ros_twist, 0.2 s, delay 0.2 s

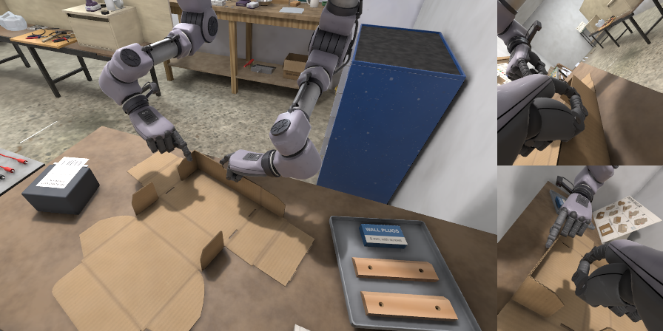R 276 -131 107, 4 16 -99, 24 96 16, 0, tips 33 78 95, 27 111 121, 5 40 64, -11 37 59, -27 36 54. L 240 51 52, 11 -35 -93, 10 93 -34, 0, tips 32 -78 95, 27 -111 121, 5 -40 62, -11 -38 59, -27 -36 54. Base. Camera 660 284 561, -66 -31 -69, -43 90 1

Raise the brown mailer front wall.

right_twist: {linear: {x: 0.192, y: -0.067, z: 0.037}, angular: {x: 0.06, y: -0.02, z: 0.00}}
right_gripper: {position: 0.000}
right_thumb: {thumb_x: 0.000, thumb_y: 0.000, thumb_z: 0.000}
right_index: {index_x: 0.000, index_y: 0.000, index_z: 0.000}
right_middle: {middle_x: 0.000, middle_y: 0.000, middle_z: 0.000}
right_ring: {ring_x: 0.000, ring_y: 0.000, ring_z: 0.000}
right_little: {little_x: 0.000, little_y: 0.000, little_z: 0.000}
left_twist: {linear: {x: 0.000, y: 0.000, z: 0.000}, angular: {x: 0.00, y: 0.00, z: 0.00}}
left_gripper: {position: 0.000}
left_thumb: {thumb_x: 0.000, thumb_y: 0.000, thumb_z: 0.000}
left_index: {index_x: 0.000, index_y: 0.000, index_z: 0.000}
left_middle: {middle_x: 0.000, middle_y: 0.000, middle_z: 0.000}
left_ring: {ring_x: 0.000, ring_y: 0.000, ring_z: 0.000}
left_little: {little_x: 0.000, little_y: 0.000, little_z: 0.000}
cmd_vel: {linear: {x: 0.000, y: 0.000}, angular: {z: 0.00}}
